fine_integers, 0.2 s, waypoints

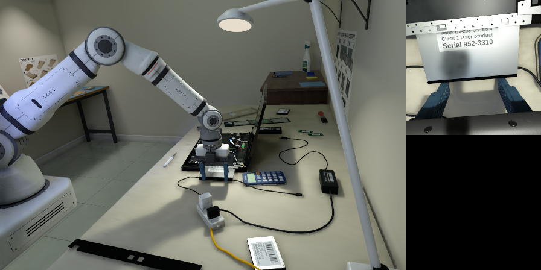R 383 -514 24, 0 0 -100, 8 -100 0, 70. Base. Camera -424 -766 505, 88 31 -35, 30 -95 -9
38288,-51425,2392,-31378,-1205,-30,7013,0,0,0

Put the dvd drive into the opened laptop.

40241,-51265,2400,-31377,-1220,-60,7012,1,-1,0
